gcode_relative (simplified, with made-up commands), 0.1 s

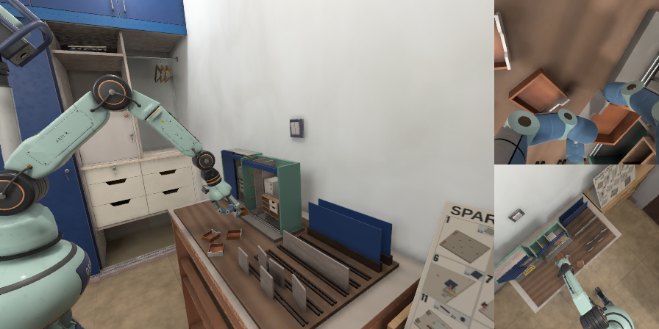R 610 -65 94, 34 -5 -94, 93 -13 34, 38, tips 0 10 127, 32 16 147, -31 16 147. Base. Camera 258 -852 476, 48 85 -21, 86 -51 -8

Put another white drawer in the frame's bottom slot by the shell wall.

G91 G1 X3.4 Y-21.6 Z1.8 A0.0 B0.0 C0.0 S23.1
